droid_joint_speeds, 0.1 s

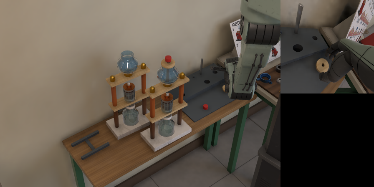R joints 52 15 57 -15 -38 24, 425 -465 54, 0 0 -100, 38 -92 0, 66, tips 19 14 148, 31 98 150, 8 99 150, -14 49 79. Torso joints 790. Base. Camera -410 994 1509, 53 -51 -68, -71 -71 -2

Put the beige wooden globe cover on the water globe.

[0.00, 0.08, -0.22, -0.05, 0.14, 0.06, 0.43, 0.000, 0.000, 0.000, 0.000, 0.000, 0.000, 0.000, 0.000, 0.000, 0.000, 0.000, 0.000, 0.000, 0.000, 0.000, 0.00]
